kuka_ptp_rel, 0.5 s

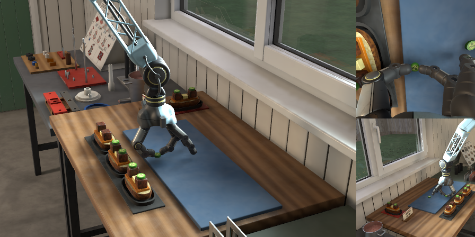R joints -6 53 -11 97 18 30 -10, 758 -28 34, 2 0 -100, 99 -11 2, 15, tips 0 -21 158, 30 111 168, 0 17 160, -30 110 168. Torso joints 574. Base. Camera 126 -1288 800, 44 79 -42, 87 -49 0

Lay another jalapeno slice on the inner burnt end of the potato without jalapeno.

PTP_REL {A1 -7.89, A2 -7.49, A3 -2.10, A4 8.48, A5 1.14, A6 -0.57, A7 4.16}
GRIP(0.4)
SET_index({index_x 0.0, index_y -3.4, index_z 1.7})
SET_ring({ring_x 0.0, ring_y -6.3, ring_z 4.4})
